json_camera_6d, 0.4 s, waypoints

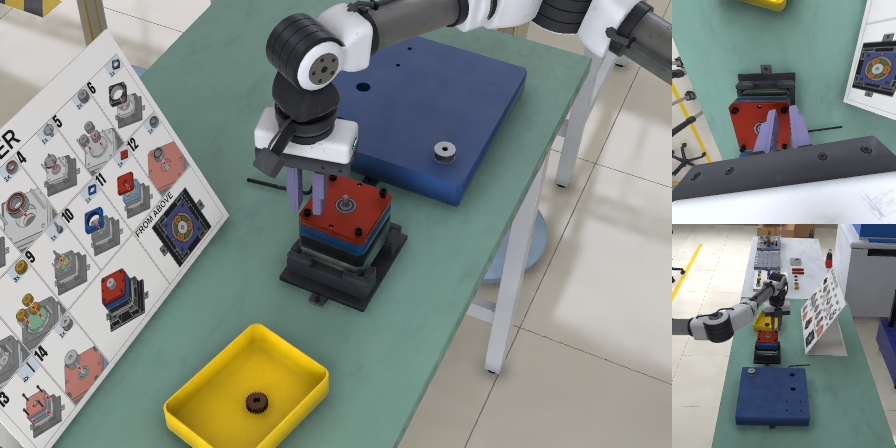R -34 -29 1253, -1 68 73, -97 -19 16, 17. Camera 1024, 1 -68 -73
{"arm": {"position": [-0.034, -0.029, 1.253], "rotation": [-0.248, 0.705, -0.664, -0.969, -0.186, 0.165], "gripper": 0.017}}

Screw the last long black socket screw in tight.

{"arm": {"position": [-0.031, -0.039, 1.243], "rotation": [0.578, 0.597, -0.556, -0.816, 0.415, -0.402], "gripper": 0.017}}
